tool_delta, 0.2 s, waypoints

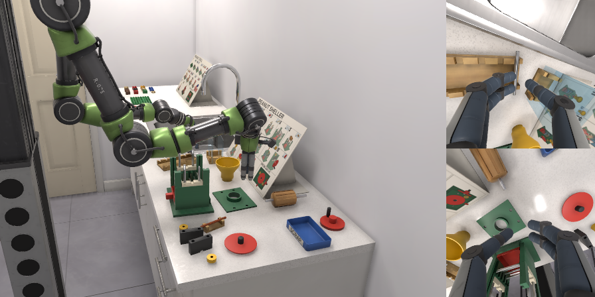R 95 558 1106, 0 100 0, -8 0 -100, 24, tips 0 -21 145, 12 20 147, -12 20 147. L -112 647 1512, 28 94 18, 79 -34 51, 15, tips 0 16 146, 12 -16 146, -12 -16 146. Base. Camera 709, 1 39 92, 100 -3 0

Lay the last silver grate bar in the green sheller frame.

R500500500500500499501t500501500i500499500m500499500 L499491527500500501501t500499500i500499500m500500500 B500500500
